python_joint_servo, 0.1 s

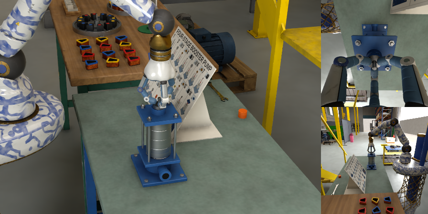R joints 31 24 -10 98 5 58 1, 417 -291 232, 0 1 -100, 71 -70 -1, 15, tips 0 -16 133, 13 7 133, -13 8 133. Torso joints 570. Base. Camera -295 -1477 958, 46 76 -47, 86 -51 2
arm.servo_j([0.545, 0.419, -0.181, 1.718, 0.091, 1.020, 0.024])
arm.gripper.move(0.015)
arm.move_thumb(0.000, -0.016, 0.133)
arm.move_index(0.013, 0.007, 0.133)
arm.move_middle(-0.013, 0.008, 0.133)
torso.move(0.570)
base.move(0.000, 0.000, 0.000)

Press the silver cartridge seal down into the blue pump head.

arm.servo_j([0.540, 0.390, -0.185, 1.676, 0.084, 1.090, 0.032])
arm.gripper.move(0.017)
arm.move_thumb(0.000, -0.017, 0.134)
arm.move_index(0.014, 0.008, 0.133)
arm.move_middle(-0.014, 0.008, 0.134)
